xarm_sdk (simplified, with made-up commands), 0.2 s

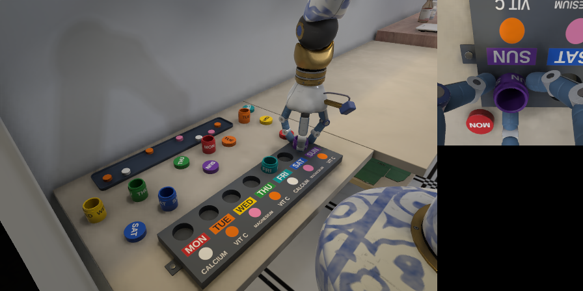R 401 -158 36, 0 0 -100, 50 86 0, 36, tips 0 -25 146, 23 13 146, -22 13 147. Base. Camera 132 347 395, 62 -55 -56, -69 -72 -5
arm.set_servo_cartesian([401.3, -157.7, 35.7, -179.8, 0.1, 149.8])
arm.set_gripper_position(215)
arm.move_thumb(0.0, -25.2, 146.5)
arm.move_index(23.0, 13.5, 146.5)
arm.move_middle(-22.3, 13.2, 146.5)
base.move(0.0, 0.0, 0.0)

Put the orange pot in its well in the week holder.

arm.set_servo_cartesian([401.2, -157.7, 35.7, -179.8, 0.1, 149.8])
arm.set_gripper_position(240)
arm.move_thumb(0.0, -27.4, 146.4)
arm.move_index(24.8, 14.8, 146.5)
arm.move_middle(-24.1, 14.5, 146.5)
base.move(-0.1, -0.2, 0.0)
